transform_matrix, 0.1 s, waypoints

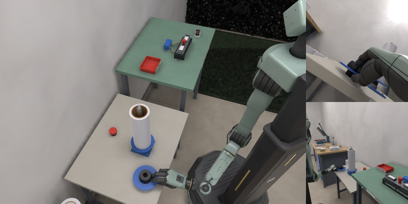R 86 535 33, 54 65 -54, 34 42 84, 17, tips 20 38 149, 30 74 150, 8 74 150, -13 49 80. Base. Camera -367 730 1300, 59 -25 -77, -40 -91 -2
matrix: -0.770 0.345 0.536 0.086 0.638 0.417 0.648 0.535 0.000 0.841 -0.541 0.033; gripper: 0.017; thumb: 0.020 0.038 0.149; index: 0.030 0.074 0.150; middle: 0.008 0.074 0.150; ring: -0.013 0.049 0.080
base: 0.000 0.000 0.000

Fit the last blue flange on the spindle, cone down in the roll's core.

matrix: -0.766 0.355 0.536 0.086 0.643 0.418 0.642 0.535 0.004 0.836 -0.548 0.033; index: 0.031 0.074 0.151; ring: -0.013 0.048 0.080
base: -0.001 0.000 0.000
